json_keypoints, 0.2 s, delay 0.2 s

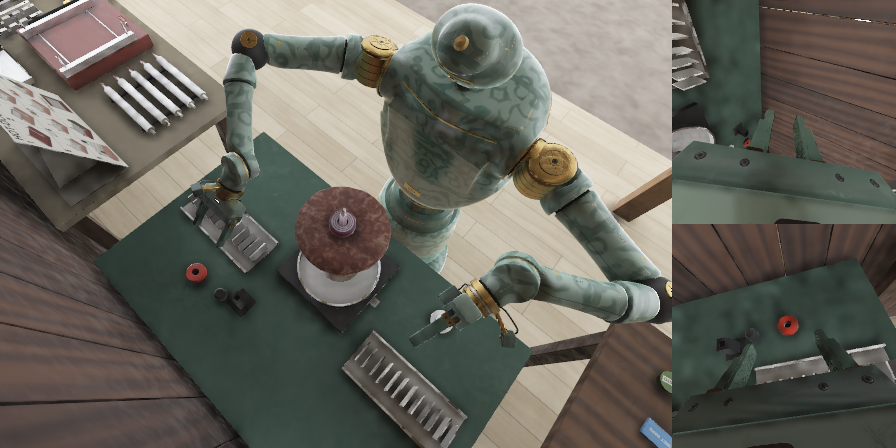R 678 -297 151, 71 0 -71, 0 -100 0, 82. L 564 256 326, 87 -26 -41, 40 -11 91, 28. Base. Camera 750 190 1018, -33 -27 -90, -68 73 3
{"right": {"points": [593.1, -297.1, 236.1, 678.3, -246.3, 151.4, 678.0, -348.5, 151.5]}, "left": {"points": [459.0, 287.9, 376.2, 573.1, 253.6, 348.3, 554.0, 258.9, 304.6]}, "base": [0.0, 0.0, 0.000]}

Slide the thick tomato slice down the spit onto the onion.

{"right": {"points": [593.0, -297.1, 236.0, 678.2, -246.3, 151.2, 677.9, -348.5, 151.4]}, "left": {"points": [459.2, 288.0, 376.3, 573.2, 253.5, 348.2, 554.0, 259.0, 304.6]}, "base": [35.4, 0.0, 0.002]}
